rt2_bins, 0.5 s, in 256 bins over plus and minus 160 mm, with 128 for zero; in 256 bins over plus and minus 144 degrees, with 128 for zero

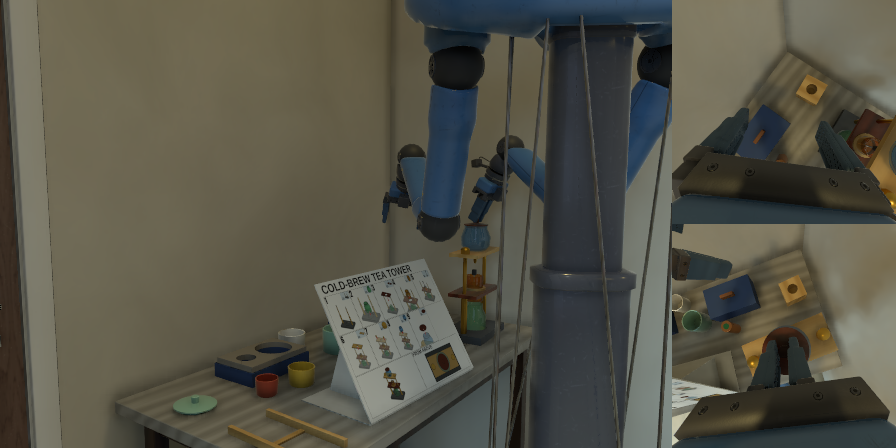R 536 104 354, 31 36 -88, 76 -65 0, 16. L 577 321 336, 50 10 -86, -9 -98 -17, 94. Base. Camera -1254 347 531, 99 9 -11, 9 -100 0

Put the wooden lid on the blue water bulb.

0 128 128 130 128 128 128 162 128 128 128 128 128 128 0 128 128 128
